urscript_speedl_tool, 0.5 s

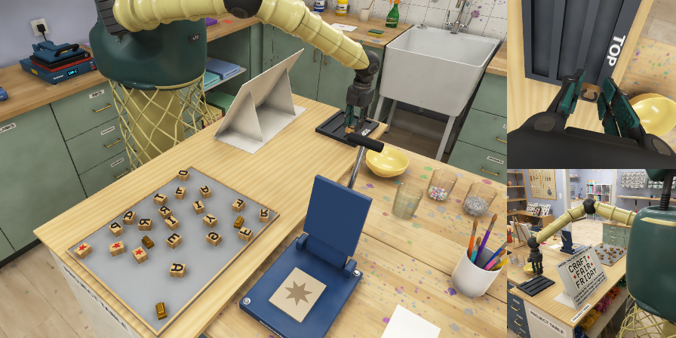R 379 693 1157, -1 100 0, 75 1 -66, 33. Base. Camera 770, 0 62 79, 100 0 0

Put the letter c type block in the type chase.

speedl(in_tool([0.028, 0.000, 0.016, 0.00, 0.00, -0.01]), a=5)
rq_move(201)
set_base([0.000, 0.000, 0.000])
